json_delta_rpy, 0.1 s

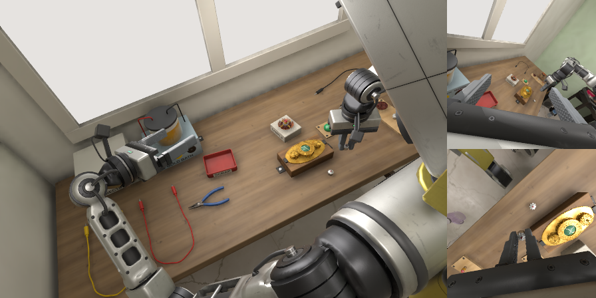R 318 -150 94, 1 0 -100, 53 85 0, 15. L 457 262 288, 30 -93 -21, -87 -36 34, 110. Base. Camera 4 308 737, 61 -20 -77, -49 -86 -16

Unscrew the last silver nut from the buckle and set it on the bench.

{"right": {"position": {"x": -3.7, "y": -1.2, "z": -11.4}, "rotation": {"roll": -0.1, "pitch": -0.1, "yaw": -11.7}, "grip": 0.00}}
